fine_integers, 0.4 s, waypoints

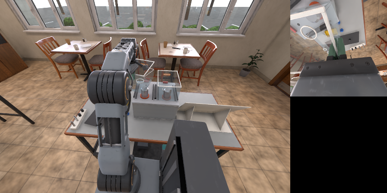R 101 -469 1163, 1 2 -100, 23 97 3, 3. Base. Head -83 43. Camera -50 84 1529, 9 -73 -68, -99 -12 0
10075,-46937,116290,3714,31159,395,290,0,0,0,-14509,7499

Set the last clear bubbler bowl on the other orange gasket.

3287,-50010,114621,-325,31587,-50,0,7,-1,0,-14507,7499
